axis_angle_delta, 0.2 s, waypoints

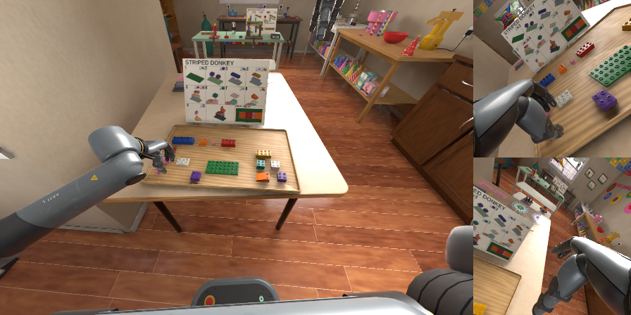R 644 -242 1152, 0 0 -100, 95 -30 0, 96, tips 17 -13 122, 29 106 123, 6 107 125, -18 107 121. L 516 232 791, 3 0 -100, -99 14 -3, 38, tips 17 -20 124, 26 -74 125, 6 -74 125, -13 -40 67. Base. Camera 130 -4 1224, 68 -3 -73, -5 -100 0

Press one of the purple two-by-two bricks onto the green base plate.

right position: 0.0 0.0 -0.1; rotation: -0.40 -0.19 0.90 0.2; thumb: 0.0 0.0 0.0
left position: -0.1 -2.0 0.0; gripper: 3.8; thumb: 0.0 0.0 0.0; index: 0.0 0.0 0.0; middle: 0.0 -0.1 0.0; ring: 0.0 -0.1 0.0
base: 0.1 0.0 0.0
